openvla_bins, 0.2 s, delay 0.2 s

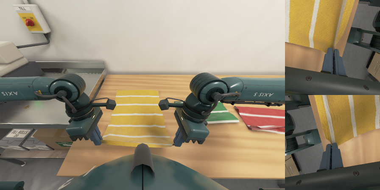R 122 161 340, -16 85 50, 1 -50 86, 1. L -158 162 352, 14 87 48, -1 48 -88, 2. Base. Head 0 43. Camera 1282, 0 -73 -68

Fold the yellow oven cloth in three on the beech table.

128 129 128 128 128 128 2 128 129 128 127 128 128 2 128 128 128 128 128
